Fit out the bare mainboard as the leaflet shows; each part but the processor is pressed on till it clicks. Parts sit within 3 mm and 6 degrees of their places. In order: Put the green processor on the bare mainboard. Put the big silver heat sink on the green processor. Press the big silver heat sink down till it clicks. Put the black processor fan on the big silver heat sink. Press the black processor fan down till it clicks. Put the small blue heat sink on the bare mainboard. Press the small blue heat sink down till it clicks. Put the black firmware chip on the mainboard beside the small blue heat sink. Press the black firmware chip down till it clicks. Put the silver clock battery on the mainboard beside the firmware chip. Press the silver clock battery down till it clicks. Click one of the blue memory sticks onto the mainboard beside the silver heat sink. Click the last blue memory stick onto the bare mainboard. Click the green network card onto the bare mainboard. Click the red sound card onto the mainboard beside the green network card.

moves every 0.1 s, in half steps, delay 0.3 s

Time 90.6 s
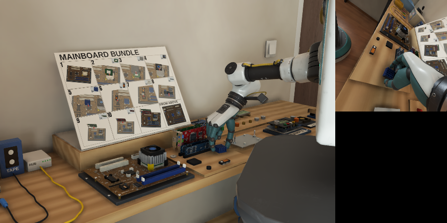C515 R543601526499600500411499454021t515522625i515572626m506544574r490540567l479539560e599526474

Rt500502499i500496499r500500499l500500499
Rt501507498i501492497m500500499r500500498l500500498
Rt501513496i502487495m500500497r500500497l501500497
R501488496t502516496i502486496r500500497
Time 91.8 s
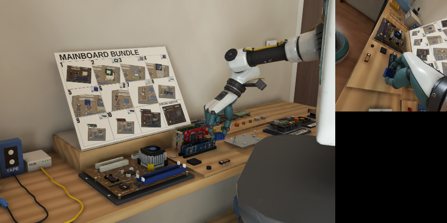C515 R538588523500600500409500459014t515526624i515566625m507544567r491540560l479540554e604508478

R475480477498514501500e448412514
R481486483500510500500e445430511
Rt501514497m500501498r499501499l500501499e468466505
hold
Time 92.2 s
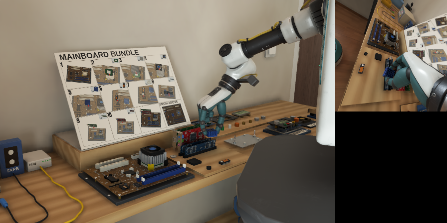C515 R532585519500600499405499470014t515526624i515566625m507544564r491540557l479540552e598490481

R504494494
Rt501514496r500502499
hold
hold
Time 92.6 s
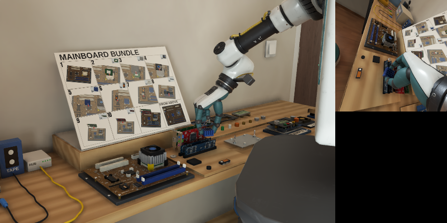C515 R531584518500600500404500472014t515526624i515566625m507545562r490541557l478541551e593485482

R484490478496504501500e518516498
R466486463490510501500e538536495
R450484454490514501500e550562491
R443484454493514498500e548586487
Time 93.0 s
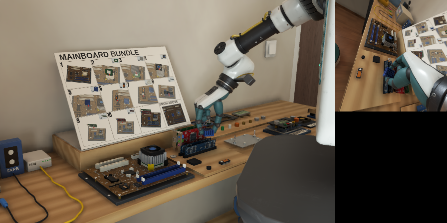C515 R530584517499600498404499473014t515526624i515566625m507545562r490543556l478541551e594486482

R438484456496516499500
R436488457497520497500
R433488456501524496500
R429488455502528495500
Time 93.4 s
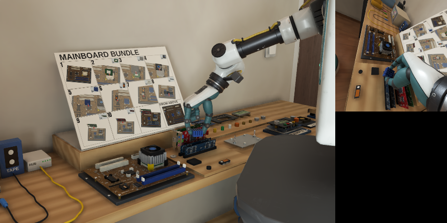C515 R518582508499600492402498483014t515526624i515566625m507545562r490543556l478541551e603499479

R429486455507532495500
R427484452509540497500
R429482449510546499500
R435478449509552501500
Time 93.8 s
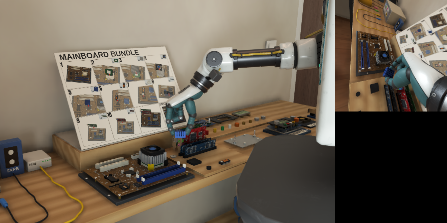C515 R505580499501600493400501501014t515526624i515566625m507545562r490543556l478541551e602525473

R446476451510552503500
R469482467507536502500
R488492485
hold
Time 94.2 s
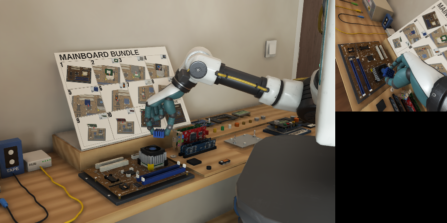C515 R491575490499600499406500535014t515526624i515566625m507545562r490543556l478541551e586553458

hold
hold
hold
hold
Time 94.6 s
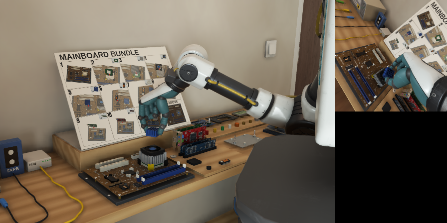C515 R490575488499600500409499541014t515526624i515566625m507545562r490543556l478541551e582557454

R499498496
hold
hold
hold
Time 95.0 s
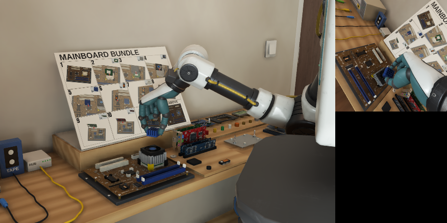C515 R490575488499600500409499541014t515526624i515566625m507545562r490543556l478541551e582557454

B502504496
B508515483
B516529467
B522539456
B524542453
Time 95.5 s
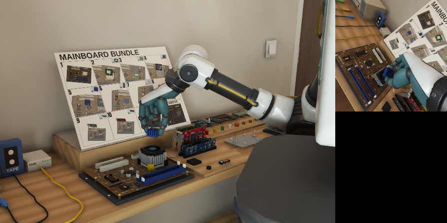C515 R490575488499600500409499541014t515526624i515566625m507545562r490543556l478541551e582557453

B521537458
B514525472
B506511488
hold
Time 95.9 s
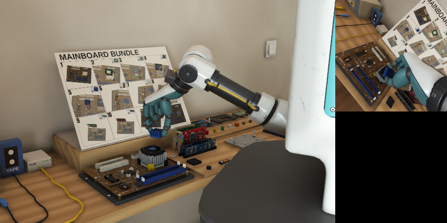C515 R492574484500600501415499553014t515526624i515566625m507545562r490543556l478541551e579557437

hold
hold
R493496492
hold
